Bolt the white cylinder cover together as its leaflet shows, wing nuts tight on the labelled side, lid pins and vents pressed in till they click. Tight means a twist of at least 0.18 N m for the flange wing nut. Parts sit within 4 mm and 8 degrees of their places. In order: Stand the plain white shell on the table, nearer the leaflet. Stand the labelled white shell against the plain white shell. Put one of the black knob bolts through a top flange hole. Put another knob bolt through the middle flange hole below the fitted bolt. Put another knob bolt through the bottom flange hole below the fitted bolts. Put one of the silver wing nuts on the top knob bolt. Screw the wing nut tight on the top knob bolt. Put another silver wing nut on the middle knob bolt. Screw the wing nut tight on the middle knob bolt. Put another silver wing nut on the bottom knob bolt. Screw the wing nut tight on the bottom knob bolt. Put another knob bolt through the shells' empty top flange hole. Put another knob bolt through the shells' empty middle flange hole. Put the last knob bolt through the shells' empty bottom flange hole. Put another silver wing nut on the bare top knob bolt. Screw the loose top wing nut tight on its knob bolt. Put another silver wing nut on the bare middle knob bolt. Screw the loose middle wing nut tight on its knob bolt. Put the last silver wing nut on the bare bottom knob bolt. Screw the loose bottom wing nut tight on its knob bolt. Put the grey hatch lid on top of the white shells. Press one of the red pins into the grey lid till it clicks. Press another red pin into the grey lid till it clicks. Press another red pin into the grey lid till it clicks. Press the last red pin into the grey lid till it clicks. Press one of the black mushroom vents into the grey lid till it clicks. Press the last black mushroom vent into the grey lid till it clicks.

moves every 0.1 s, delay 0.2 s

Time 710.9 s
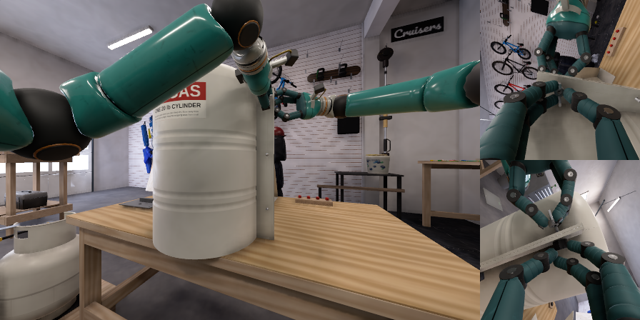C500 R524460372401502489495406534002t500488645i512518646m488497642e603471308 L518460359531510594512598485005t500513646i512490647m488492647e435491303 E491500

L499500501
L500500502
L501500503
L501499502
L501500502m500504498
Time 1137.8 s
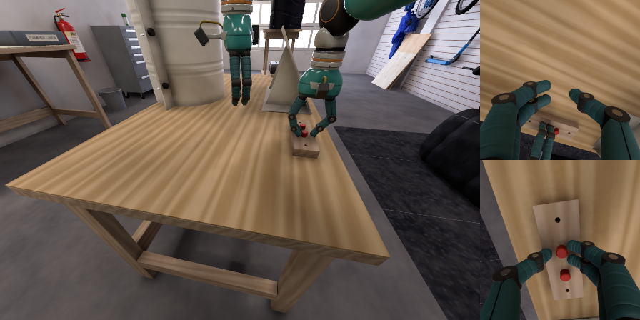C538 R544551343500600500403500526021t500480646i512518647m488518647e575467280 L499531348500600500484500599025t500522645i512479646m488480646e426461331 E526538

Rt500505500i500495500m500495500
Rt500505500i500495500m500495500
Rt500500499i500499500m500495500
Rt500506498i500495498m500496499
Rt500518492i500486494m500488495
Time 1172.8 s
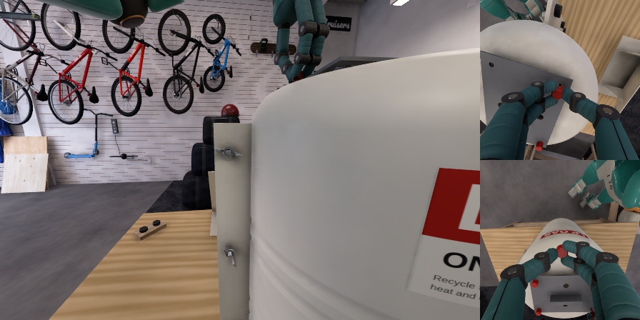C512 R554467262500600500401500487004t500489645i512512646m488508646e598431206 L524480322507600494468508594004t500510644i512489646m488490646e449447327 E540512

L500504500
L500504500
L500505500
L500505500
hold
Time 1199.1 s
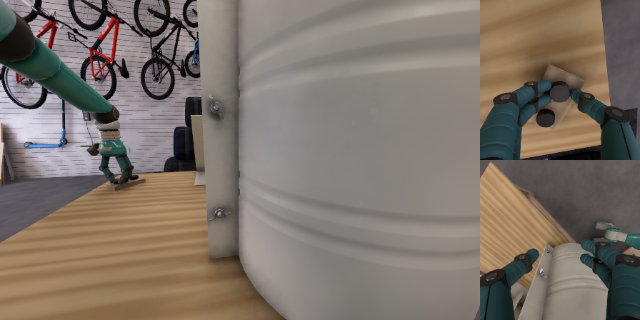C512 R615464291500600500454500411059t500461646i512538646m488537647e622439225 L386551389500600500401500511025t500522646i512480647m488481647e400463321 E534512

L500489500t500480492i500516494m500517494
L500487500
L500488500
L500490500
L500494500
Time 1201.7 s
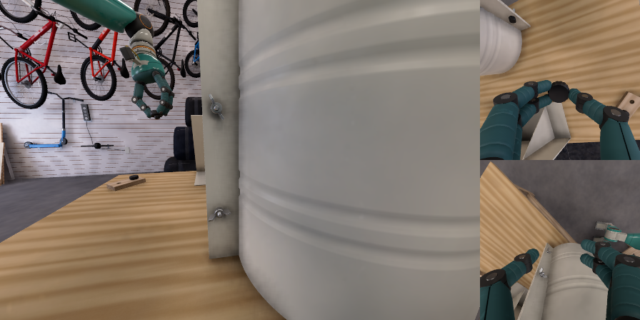C512 R615464291500600500454500411059t500461646i512538646m488537647e622439225 L443490362519596478403521509021t500520644i512481646m488482646e400435307 E534512

L537471482507499505500t500479491i500519493m500518493e515484501
L535473483507499505500t500477490i500520492m500520492
L534474484508498504500t500478491i500519493m500518493
L527480487507498503500t500475488i500521491m500521491
L518487492505499502500t500474487i500522490m500522491
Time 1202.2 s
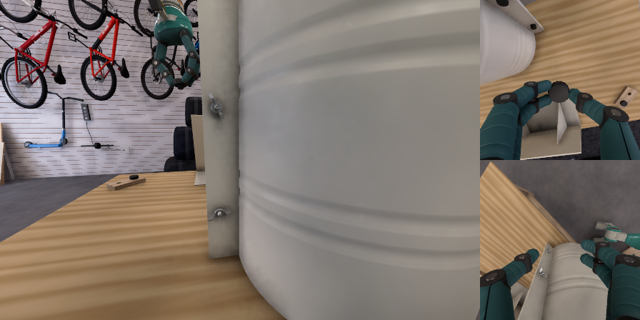C512 R615464291500600500454500411059t500461646i512538646m488537647e622439225 L464473352507599490401509510022t500520645i512481646m488482646e406428308 E534512

L510493496t500480491i500517493m500517493
Lt500481492m500516494
hold
hold
R500499500 L500499500e498503502
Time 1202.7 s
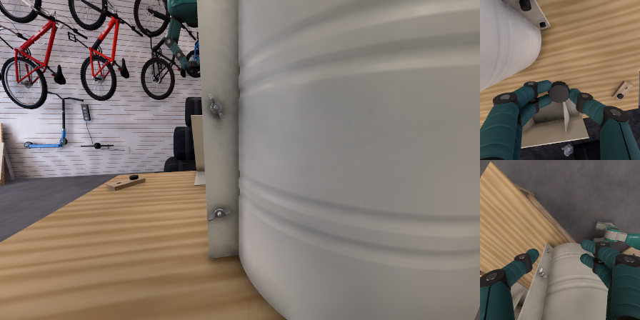C512 R615464291500600500454500411059t500461646i512538646m488537647e622439225 L473467348503600498400504509022t500520645i512481646m488482646e413420304 E534512

R500495500e499496499 L500496500e497503505
R500490500500499499500e499490499 L499491500e497499505
R500485499e498485498 L499485499e497492503
R500480499e497481499 L500480499501500500500e499486502
R500475500501501500500e496478500 L500475500e500482500
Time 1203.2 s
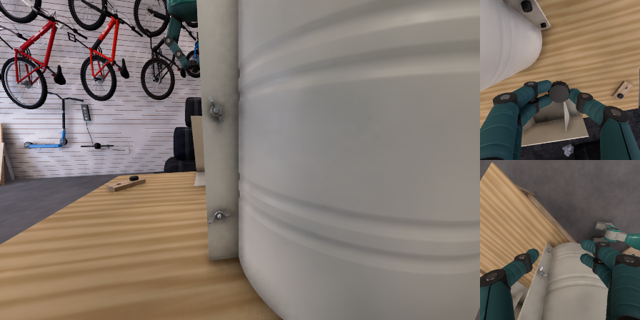C512 R615464291500600500454500411059t500461646i512538646m488537647e621439225 L473466348504600498401504509022t500520645i512481646m488482646e412422306 E534512

R500475500e496478500 L500475500e501480499
R500477500e496478500 L500477500e501479498
R500479500e496479500 L500479500e501479498
R500479500e496479500 L500479500e501479497
R500481500e497481499 L500480500e500480497
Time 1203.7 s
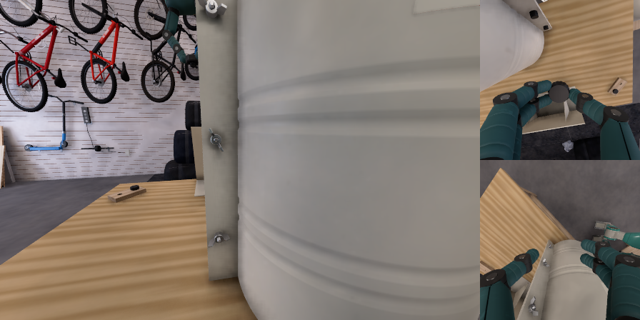C512 R614461290500600501454501411059t500461646i512538646m488537647e619437224 L472464348504600499400504509022t500520645i512481646m488482646e411422305 E534512

R500479500e497480499 L500479500e500478497
R499478500e496478499 L500478499e500476496
R499477500e496478499 L500478499501500499500e500475495
R500478499e496478499 L500479500e500475495
R500477499501499499500e496477498 L500478500e502474495
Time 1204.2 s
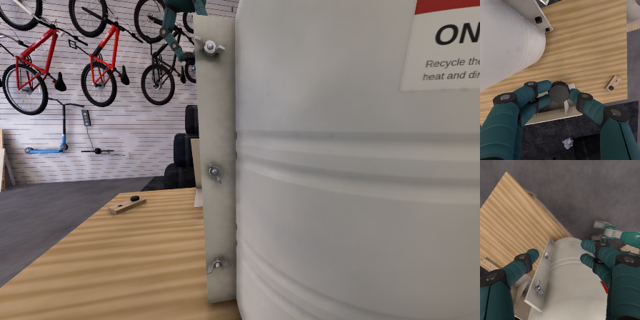C512 R613460289500600501454501411059t500461646i512538646m488537647e616437223 L471463346504600499400504509022t500520645i512481646m488482646e411421303 E534512

R500479500e495478498 L500479499e502474495
R500479500e494478499 L500479499e502474495
R500478500e493477498 L500479500e503473494
R500480500e492477498 L500480500e503473493
R500484500e492479498 L500483500e504474494
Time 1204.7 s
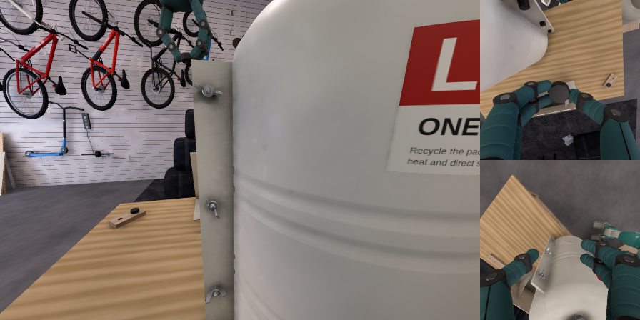C512 R612461288501600502455502411059t500461646i512538646m488537647e612438221 L470464345505600500401505509022t500520645i512481646m488482646e411420298 E534512

R500484500e491479498 L500483501e505474494
R501487501e489480499 L501486501500500500500e506474494
R501494501499501501500e490485500 L501493501499500501500e507479495
R501501502 L501500502e506490500
R502507502499500501500 L501504502499500500500
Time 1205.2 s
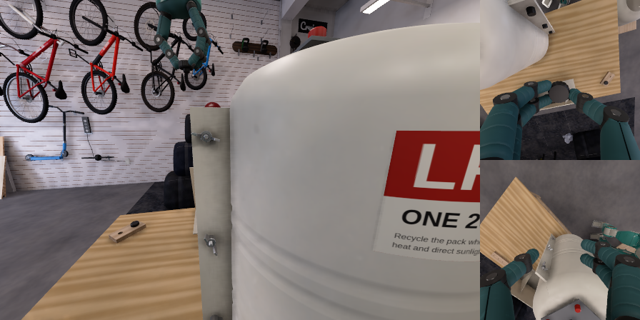C512 R611466286501600501455502411059t500461646i512538646m488537647e606441218 L470469343504600499400504509022t500520645i512481646m488482646e413420293 E534512

hold
L500497500
hold
hold
hold
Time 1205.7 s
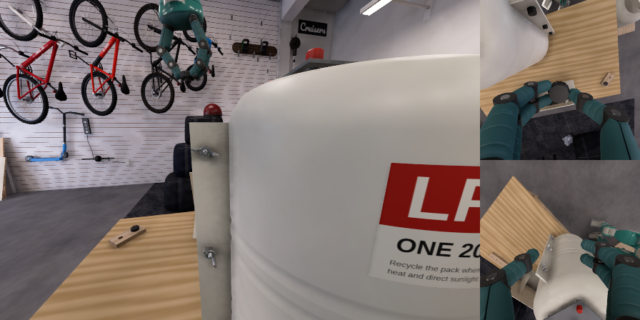C512 R612471287499600500454500411059t500461646i512538646m488537647e605443219 L470473344504600498400504509022t500520645i512481646m488482646e414421293 E534512

Le504494496
Le506491493
L500498498
L501501496502500498500
L503502492505501494500
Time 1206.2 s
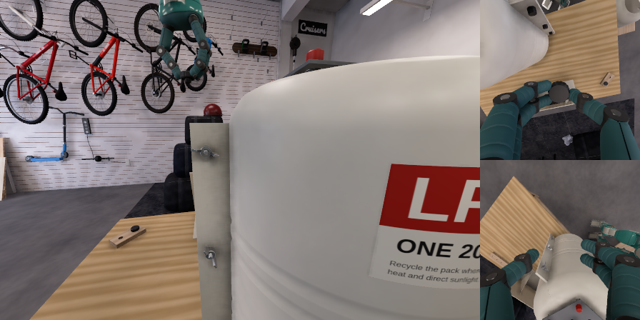C512 R612471287500600500454500411059t500461646i512538646m488537647e605442218 L470473344504600498400504509022t500520645i512481646m488482646e416419291 E534512

L505504485508502488500e461516497
L509504478509503482500e448530499
R499499500 L512504472508505476500t500479491i500518492m500518493
L515504469506507473500t500475488i500522490m500521491
L519501468501510472500t500472486i500524489m500523490
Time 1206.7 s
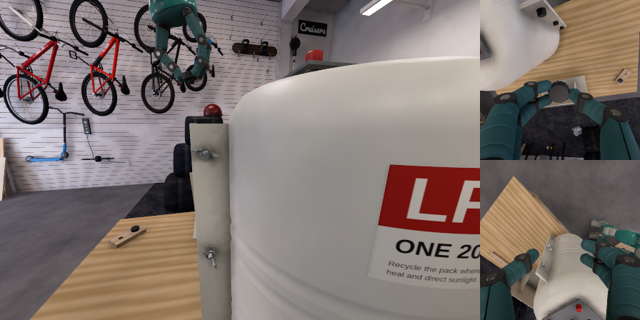C512 R612470287500600500454500411059t500461646i512538646m488537647e605443218 L473475338521597508403520513022t500520645i512481646m488482646e400426290 E534512

L520499469495513472500
L521497470491515474500e488558513
L522494473488516477500e497539510
L523492477486516481500e505518510
L522492482485514485500e509512513
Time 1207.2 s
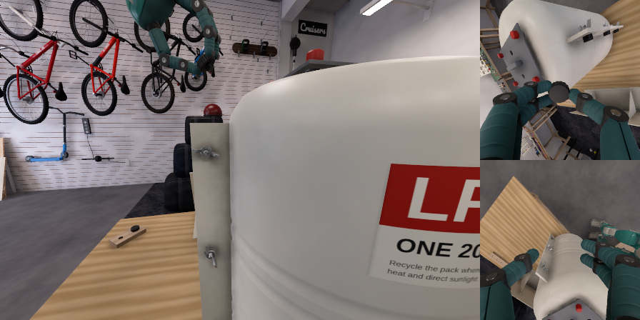C512 R612470287500600500454500411059t500461646i512538646m488537647e605442219 L485475320568574498430565528021t500520645i512481646m488482646e382461297 E534512

Re500499500 L520492487486512490500e515513518
L520493491488510495500t500475488i500522490m500521491e522516523
L522492494489507500500t500481492i500517493m500517494e528513526
L525492495490505504500m500516494
L528494498492502509500
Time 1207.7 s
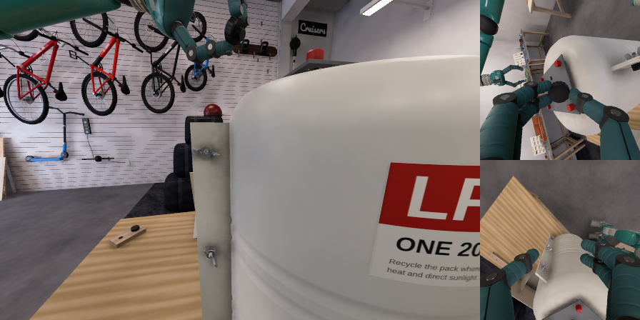C512 R612471287500600500454500411059t500461646i512538646m488537647e605442219 L498470310578550464455586523021t500520645i512481646m488482646e388470305 E534512

L531493502494499513500
L533494505497495519500
L533497507501491524500
L532498510505488526500t500478490i500519492m500519492
L529500511507486527500t500475488i500522491m500521491
